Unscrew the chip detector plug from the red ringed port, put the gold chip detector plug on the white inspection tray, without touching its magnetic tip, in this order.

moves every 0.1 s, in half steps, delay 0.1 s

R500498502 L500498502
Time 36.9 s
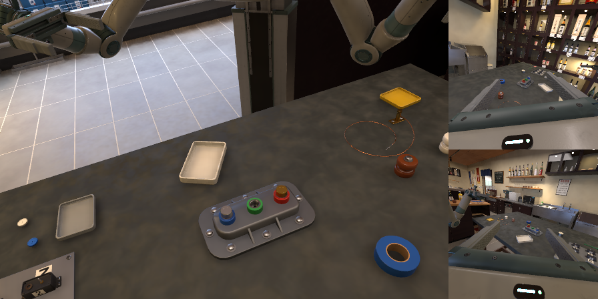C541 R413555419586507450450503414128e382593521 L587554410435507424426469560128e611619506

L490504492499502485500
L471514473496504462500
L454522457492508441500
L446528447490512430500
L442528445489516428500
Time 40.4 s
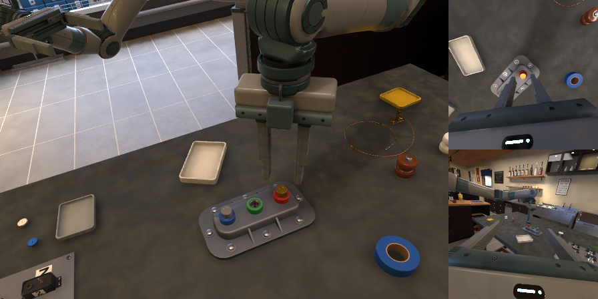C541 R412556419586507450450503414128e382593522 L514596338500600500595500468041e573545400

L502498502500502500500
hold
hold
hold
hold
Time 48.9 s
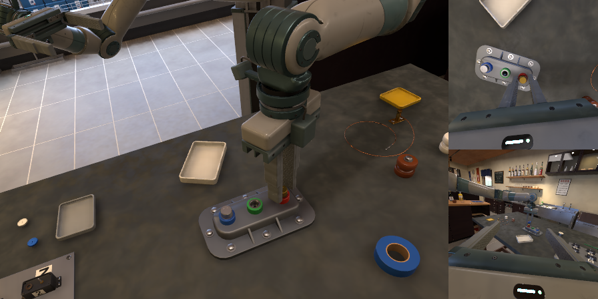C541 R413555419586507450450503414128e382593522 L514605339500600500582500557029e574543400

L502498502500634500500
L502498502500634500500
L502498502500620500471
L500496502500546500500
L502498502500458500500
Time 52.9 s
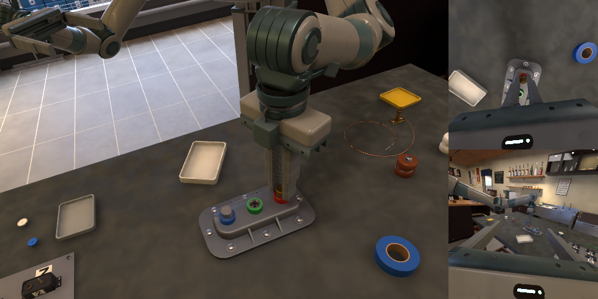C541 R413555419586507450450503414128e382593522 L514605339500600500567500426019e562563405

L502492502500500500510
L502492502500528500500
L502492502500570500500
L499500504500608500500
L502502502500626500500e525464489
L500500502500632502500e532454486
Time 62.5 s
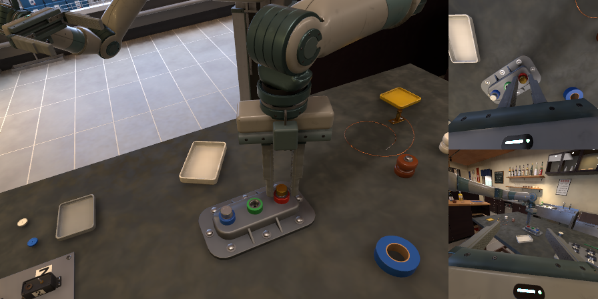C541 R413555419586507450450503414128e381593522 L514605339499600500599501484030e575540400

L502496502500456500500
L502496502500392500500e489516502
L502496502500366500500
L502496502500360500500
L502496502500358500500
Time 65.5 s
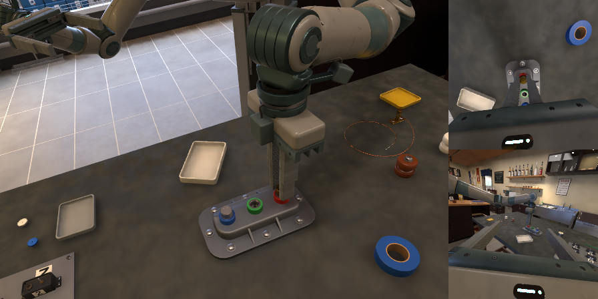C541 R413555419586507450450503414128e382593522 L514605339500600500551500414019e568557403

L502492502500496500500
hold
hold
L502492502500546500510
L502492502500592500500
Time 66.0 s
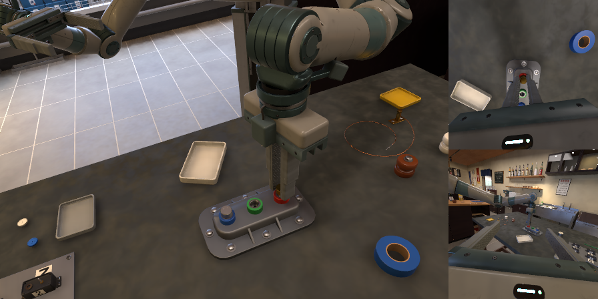C541 R413555419586507450450503414128e382593522 L514604339500600500549500413027e568557403

L501494504500628500500
L499500504500638500500
L499502504500640500500
L500500502500642500500
L502498502500642500500
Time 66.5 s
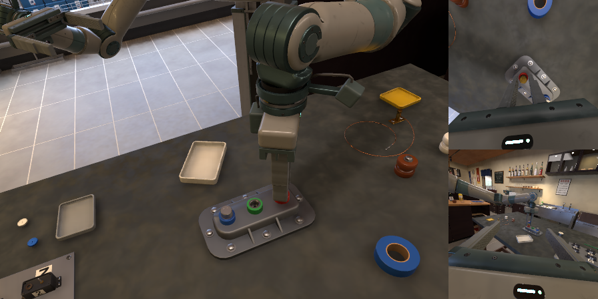C541 R412555419586507450450503414128e382593522 L514604339500600500455500411029e570552402

L502498502500642500500
L502496502500640502500
L499498504500640502500
L500498502500640502500
L500498502498642500500
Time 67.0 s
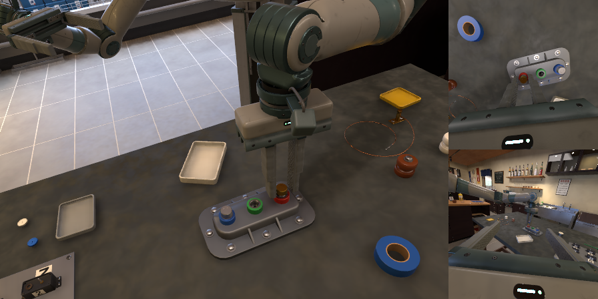C541 R413555419586507450450503414128e382593522 L514604339500600500401500484029e572549401

L502498502498642500500e497492497
L502498502500640500500
L502498502500640500500
L502498502500640500500
L500498502500642500500
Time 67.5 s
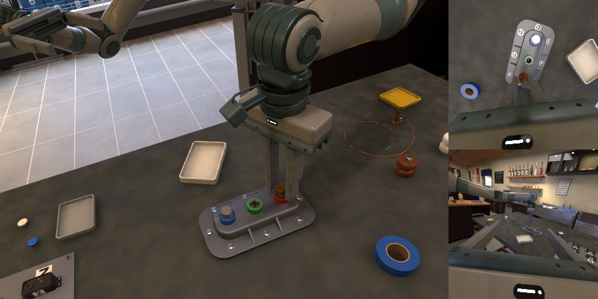C541 R413555419586507450450503414128e382593522 L514604339500600500436500577029e573546400

L500498502500642500500
L500498502500640500500
L501498504500640500500
L502498502500640500500
L502498502500642500500
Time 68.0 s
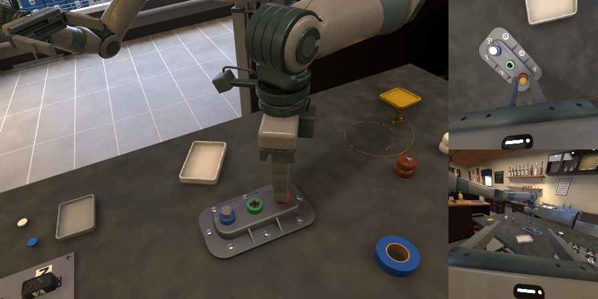C541 R413555419586507450450503414128e382593522 L514604339500600500544500590029e574543400

L502498502500642500500
L502498502500640500500
L502498502500640500500
L500496502500640500500
L500498502500642500500
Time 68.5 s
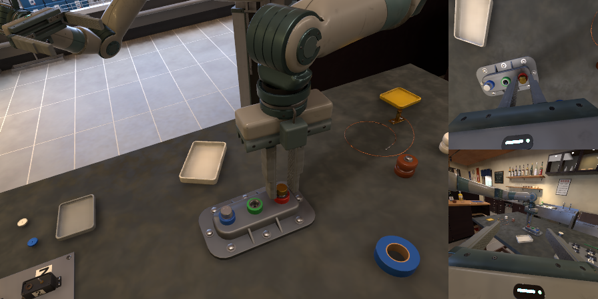C541 R413555419586507450450503414128e382593522 L514604339500600500600500507029e575540400

L499498504500626500471
L501498504500548500500
L502496502500460500500
L502496502500392500500e488514499
L502496502500366500500
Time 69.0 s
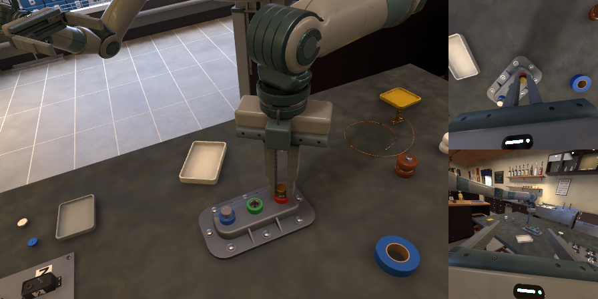C541 R412555419586507450450503414128e382593522 L514605339500600500599500486019e575540400

L502496502500360500500
L502496502500360500500
L502496502500360500500
L502496502500358500500
L502496502500358500500
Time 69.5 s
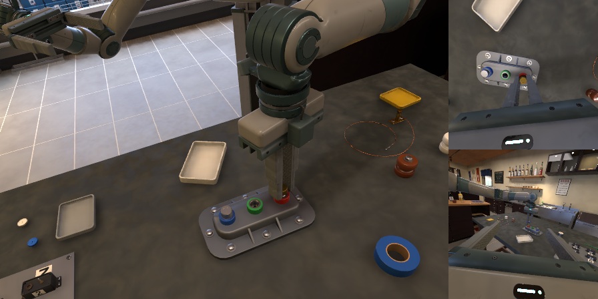C541 R412555419586507450450503414128e381593522 L514605339500600500570500571019e574542400

L502496502500358500500
L503496503500360500500
L503496503500360500500
L503494503500358500500
L503494505500358500500
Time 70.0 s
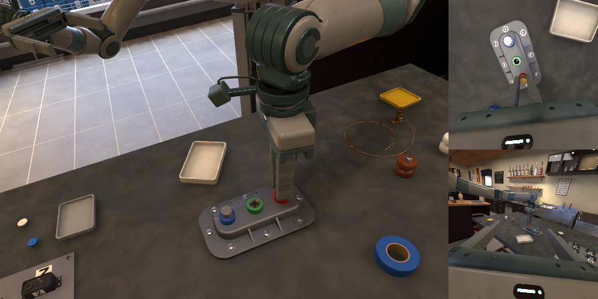C541 R412555419586507450450503414128e381593522 L514604339500600500464500593019e573545400

L503494505500358500500e485520503
L501494504500360500500
L501494504500360500500
L501494504500360500500
L501494504500358500500
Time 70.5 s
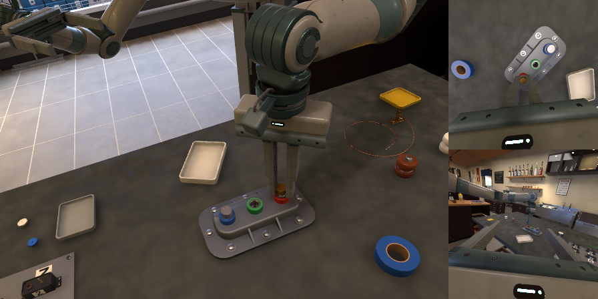C541 R413555419586507450450503414128e381593522 L514604338500600500403500526019e572548401

L501494504500358500500
L501494504500358502500
L501492504500360502500
L501492504500360500500
L501492504500360500500
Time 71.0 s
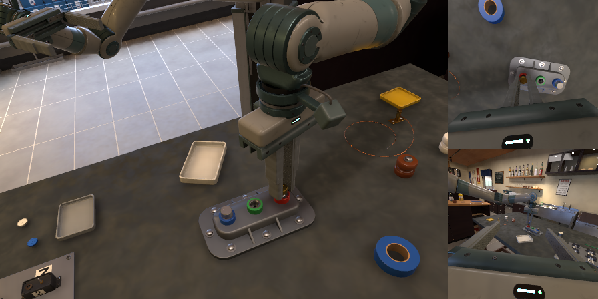C541 R412555419586507450450503414128e381593522 L514604339500600500437500423019e571551401

L501492504500358500500
L501492504500358500500
L501492504500358500500
L501492504500366500500
L501492504500406500500e475514501
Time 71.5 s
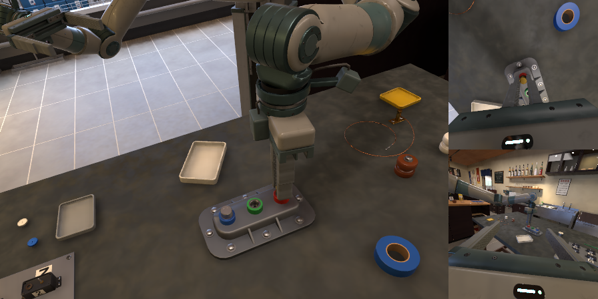C541 R412555419586507450450503414128e381593522 L514604339500600500534500406019e569555402

L502492502500450500500
hold
hold
hold
L502492502500544500510
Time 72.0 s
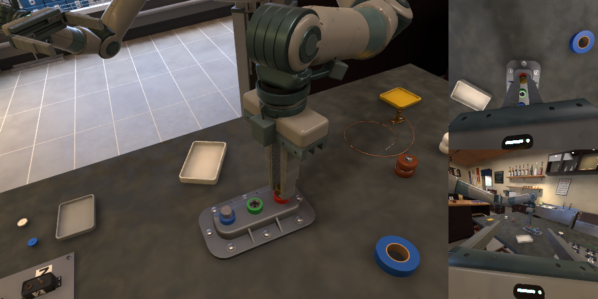C541 R412555419586507450450503414128e381593522 L514604339500600500554500416019e567557403

L502492502500588500500
L502492502500622500500
L499500504500630500500
L499502504500632500500
L500500502500632500500
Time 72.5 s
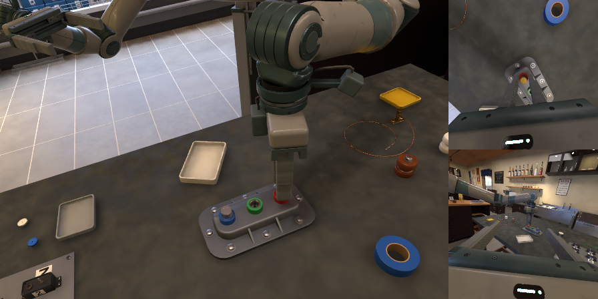C541 R413555419586507450450503414128e382593522 L514604339500600500479500402029e570553402

L501498504500634500500
L502498502500634500500
L500498502500634502500
L500498502500632500500
L502498502500632500500
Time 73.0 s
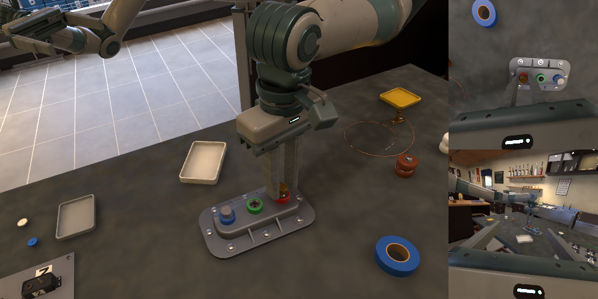C541 R413555420586507450450503414128e382593522 L514604339500600500407500464029e571549401

L502498502500632500500
L502498502500634500500
L501498504500634500500
L500498502500634502500
L500498502500632502500
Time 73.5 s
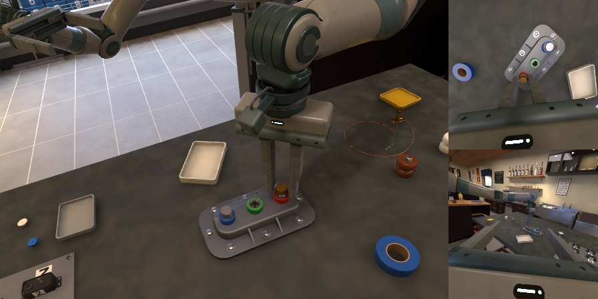C541 R413555419586507450450503414128e382593522 L514604339500600500419500558029e573546400

L500498502500632500500
L502498502500632500500
L501498504500634500500e494496499
L502498502500634500500
L502498502500634500500
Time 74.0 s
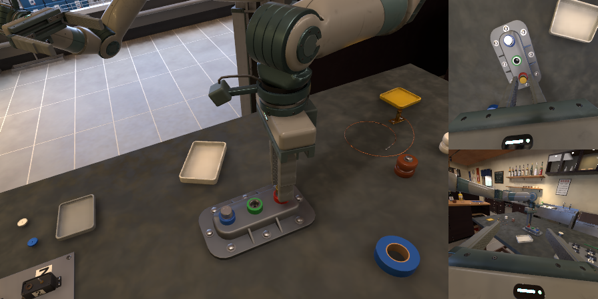C541 R413555419586507450450503414128e382593522 L514604339500600500503500600029e574544400

L502498502500618500471
L500496502500542500500
L499498504500456500500
L501498504500392500500
L499498504500366500500
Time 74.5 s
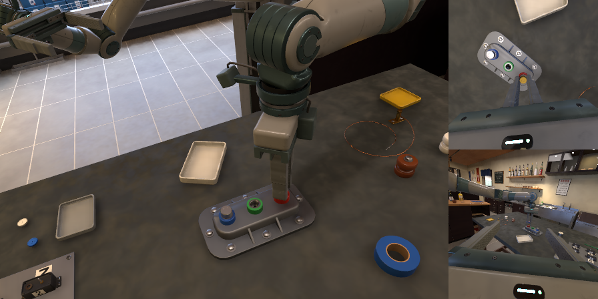C541 R413555419586507450450503414128e382593522 L514604339500600500530500595019e574543400

L499496504500360500500
L499496504500358500500
L500496502500358500500
L500496502500358502500
L500496502500358502500
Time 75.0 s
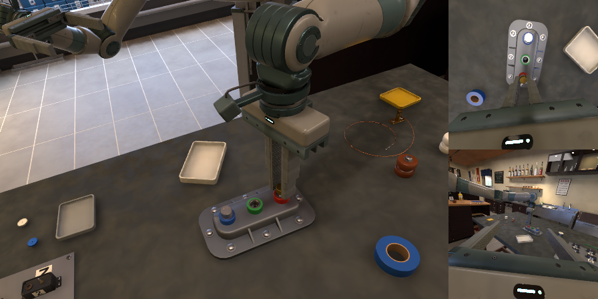C541 R413555419586507450450503414128e382593522 L514604339500600500426500567019e573546400

L502496502500360500500e485520503
L502494502500360500500
L502494502500358500500
L502494502500358500500
L502494502500358500500
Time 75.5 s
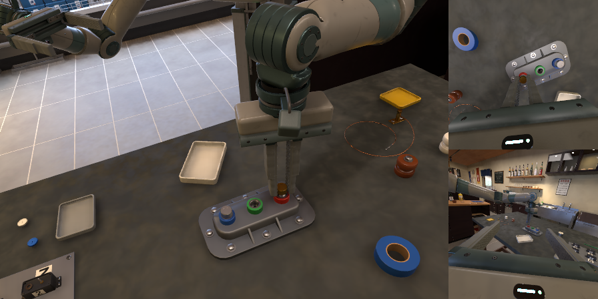C541 R412555419586507450450503414128e381593522 L514604339500600500405500470019e572549401

L502494502500358500500
L502494502500358500500
L502494502500358500500
L502492502500360500500
L503492503500360500500
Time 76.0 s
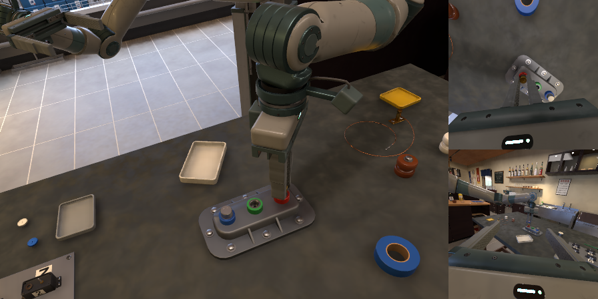C541 R412555419586507450450503414128e381593522 L514604339500600500479500402019e570553402

L503492503500366500500e477516501
L503492503500404500500e481516504
hold
hold
hold
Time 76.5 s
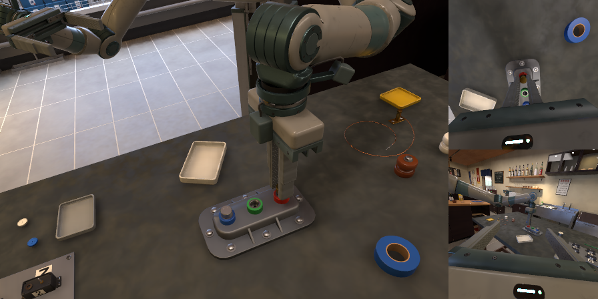C541 R412555419586507450450503414128e381593522 L514604339499600500540500408019e568556402

hold
L503492505500542498510
L503494505500584498500
L501496504500618500500
L500502502500628500500
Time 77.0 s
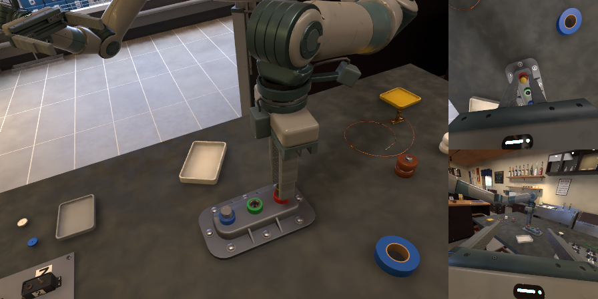C541 R413555420586507450450503414128e382593522 L514603339500600500504500400029e569554402

L500500500500628500500
L500498502500628500500
L502498502500628500500
L501498504500630502500
L502498502500628502500
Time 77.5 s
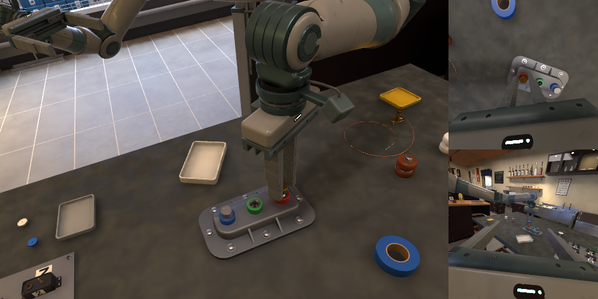C541 R412555420586507450450503414128e382593522 L514604339500600500421500439029e571550401

L502498502500628500500
L500498502500628500500
L500498502500628500500
L502498502500628502500
L502498502500628502500
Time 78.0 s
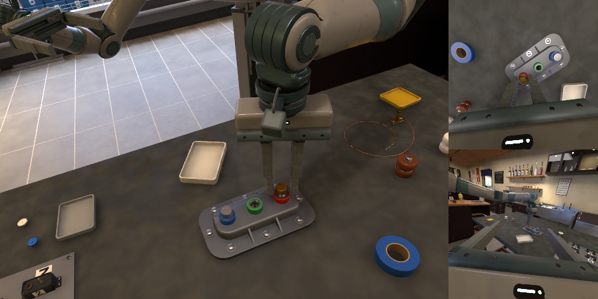C541 R412555419586507450450503414128e382593522 L514604339500600500404500529029e572547400

L502498502500630502500
L499498504500630500500
L499498504500628500500
L500498502500614500471
L500498502500540500500
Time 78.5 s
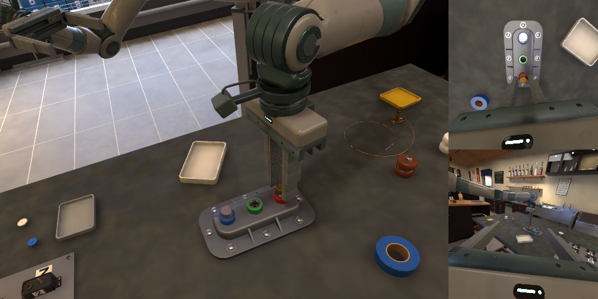C541 R413555419586507450450503414128e382593522 L514604339500600500467500594027e573544400

L502498502500454500500e489512502
L501498504500390500500
L502496502500366500500
L502496502500360500500
L502496502500358500500
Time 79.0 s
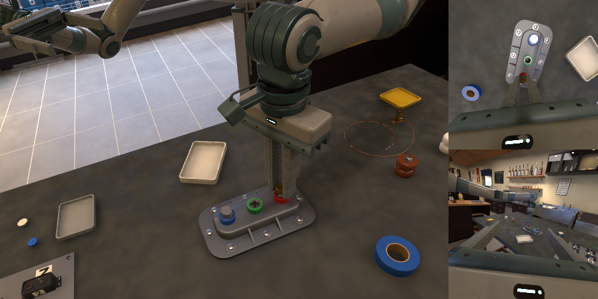C541 R412555419586507450450503414128e381593522 L514604339500600500425500566019e573546400

L502496502500358500500
L502496502500358500500
L502496502500360500500
L502494502500360500500
L502494502500358500500
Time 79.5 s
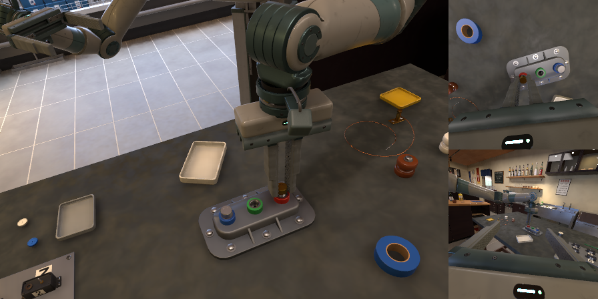C541 R412555419586507450450503414128e381593522 L514604339500600500409500458019e572549401

L502494502500358500500
L502494502500358500500e479520504
L502494502500360500500
L502492502500358500500
L502492502500366500500
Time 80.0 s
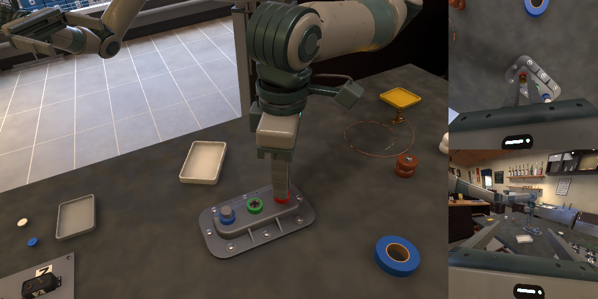C541 R412555419586507450450503414128e382593522 L514604339500600500491500400019e570553402

L503492503500404500500
hold
hold
hold
hold
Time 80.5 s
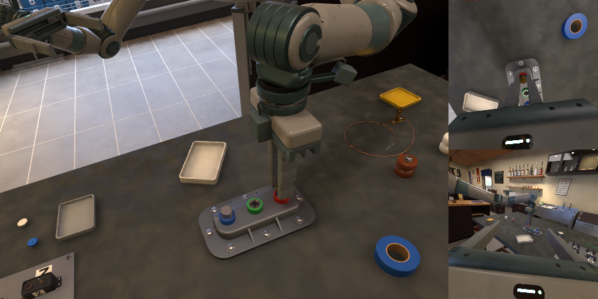C541 R412555419586507450450503414128e382593522 L514604339499600500533500405019e569555402

L501492504500542500510
L501494504500582500500
L501498504500616500500
L500500502500624500500
L500500500500626500500
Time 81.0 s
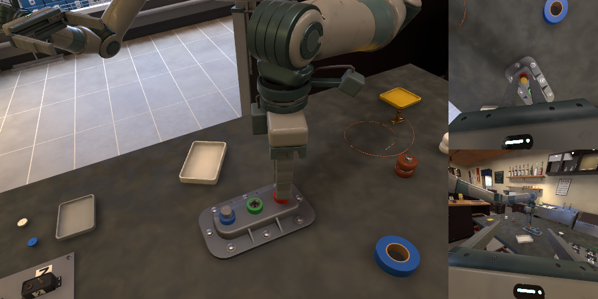C541 R413555420586507450450503414128e382593522 L514603339500600500477500403029e570552402

L502500502500626500500
L502498502498626500500
L502496502498626500500
L499498504500626500500
L500498502500624500500
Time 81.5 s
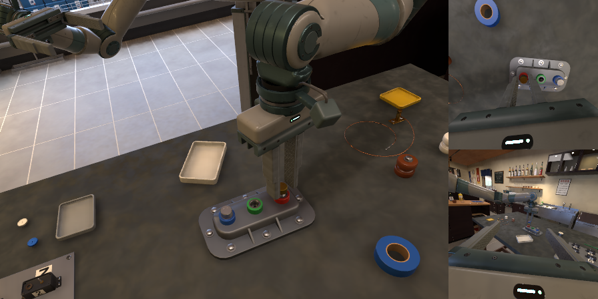C541 R413555420586507450450503414128e382593522 L514603339500600500408500460029e572549401

L500498502500624500500
L502498502500624502500
L501500504500626500500
L502498502500626500500
L500498502500626500500e492496498
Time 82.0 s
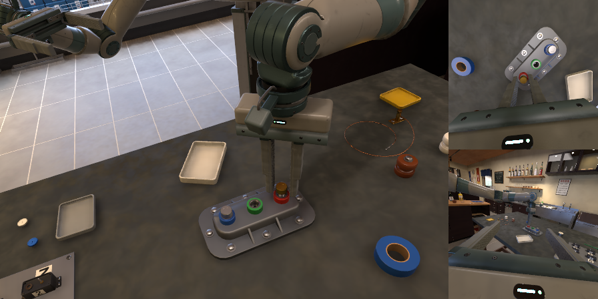C541 R413555419586507450450503414128e382593522 L514604339500600500413500549029e573546400

L500498502500626500500
L500498502500626500500
L502498502500612500471
L502498502500538500500
L502498502500454500500
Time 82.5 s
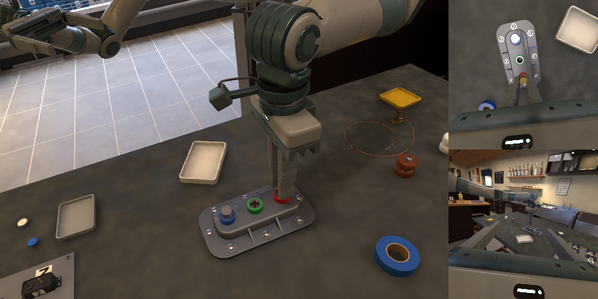C541 R413555419586507450450503414128e381593522 L514604339500600500475500597019e573544400

L501498504500390500500
L501498504500366502500
L502498502500360502500
L502498502500358502500
L502496502502358500500
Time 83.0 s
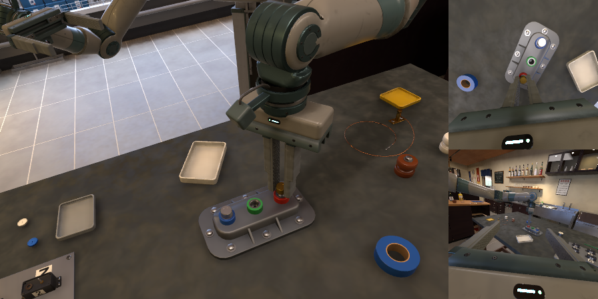C541 R413555419586507450450503414128e381593522 L514604339500600499408500540019e573546401

L502496502502358500500
L502496502500358500500
L502496502500358500500
L501496504500360500500e481522502
L502496502500360500500
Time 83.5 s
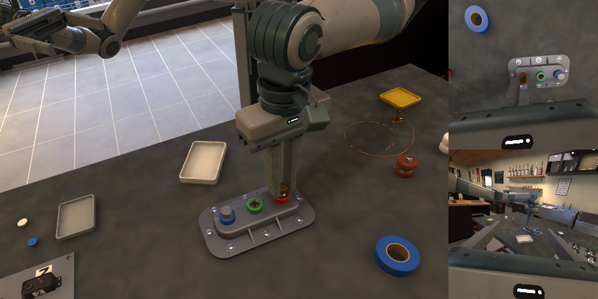C541 R413555419586507450450503414128e381593522 L514603339499600500420499440019e572549401

L502496502500360498500
L502496502500358498500
L502496502500358500500
L501496504500366500500
L501498504500406500500
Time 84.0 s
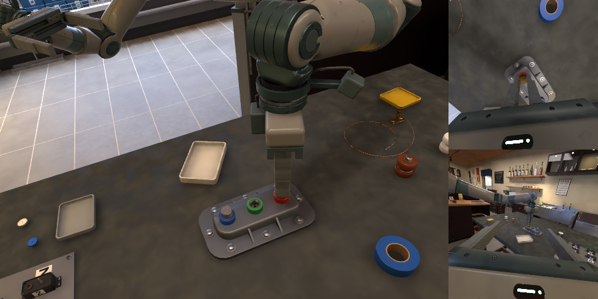C541 R412555419586507450450503414128e381593522 L514603339500600500501500400019e570553402

L502498502500450500500
hold
hold
hold
hold
L502498502500500500510
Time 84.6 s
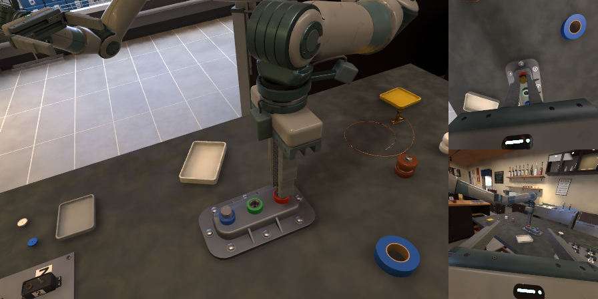C541 R412555420586507450450503414128e381593522 L514603339500600499532500405019e569554402

L502500502500500502500
L500502502495500513500
L498502502492500527500
L500500502488500538500
L500498502487500542500
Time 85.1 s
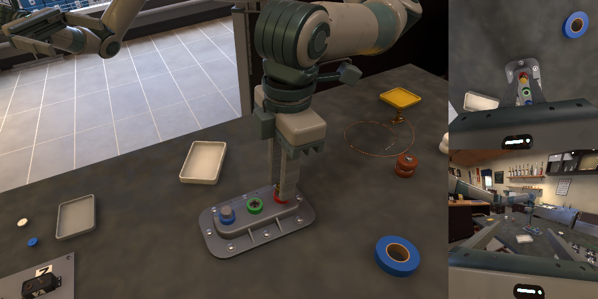C541 R412555419586507450450503414128e382593522 L514604339491599497532500405029e576558404

L500498502484500544500
L498498502485500542500
L498496502484500544500
L498496502486500544500
L500496502486500544500
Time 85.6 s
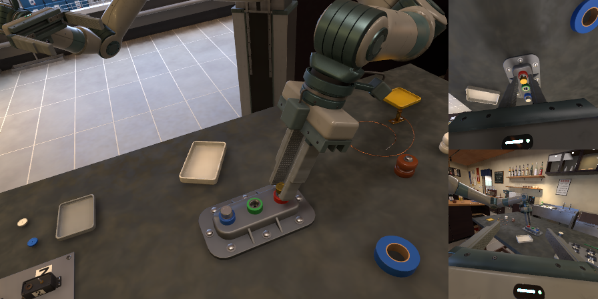C541 R413555419586507450450503414128e382593522 L513604339461591486532500405029e593568412

L500496502487500540500
L500496502490500528500
hold
hold
L500498502500500502471
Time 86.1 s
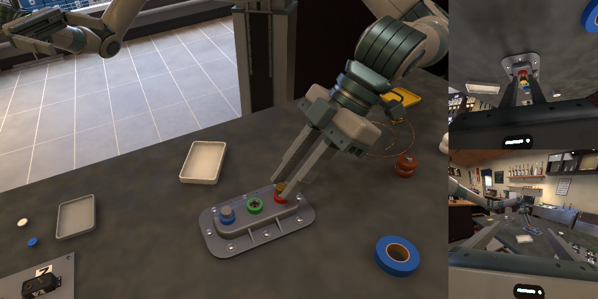C541 R413555419586507450450503414128e381593522 L513604339442579480532500405029e601573418

hold
hold
hold
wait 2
L502492502
L502486502
